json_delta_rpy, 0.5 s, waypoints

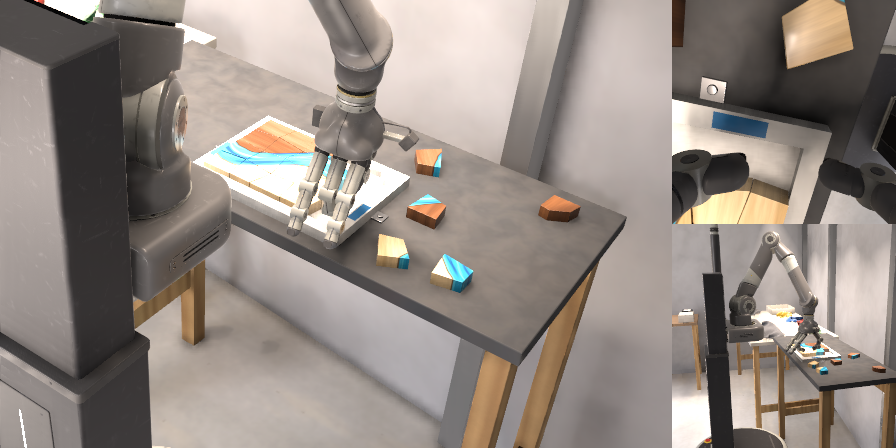R 404 -120 64, 0 -1 -100, -99 -16 0, 47, tips 0 -36 158, 30 125 157, 0 34 160, -30 124 157. Base. Camera -679 -729 926, 70 40 -59, 55 -83 9

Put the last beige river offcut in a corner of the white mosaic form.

{"arm": {"position": {"x": -3.6, "y": -101.2, "z": -10.3}, "rotation": {"roll": 0.6, "pitch": 0.1, "yaw": 14.8}, "thumb": {"thumb_x": 0.0, "thumb_y": -0.9, "thumb_z": 0.1}, "index": {"index_x": 0.0, "index_y": -0.5, "index_z": 0.3}, "middle": {"middle_x": 0.0, "middle_y": 0.4, "middle_z": -0.1}, "ring": {"ring_x": 0.0, "ring_y": -0.2, "ring_z": 0.1}}}
